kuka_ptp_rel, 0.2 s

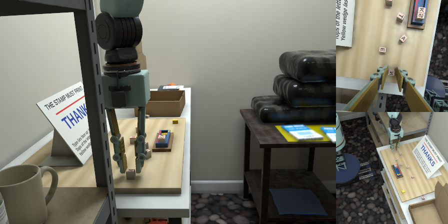R joints 39 46 114 -1 20 52, 577 -442 60, 0 0 -100, -100 0 0, 30. Torso joints 198. Base. Camera 400 250 400, 10 -96 -28, -100 -9 -5

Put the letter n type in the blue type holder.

PTP_REL {A1 0.02, A2 0.28, A3 0.00, A4 0.01, A5 -0.28, A6 -0.02}
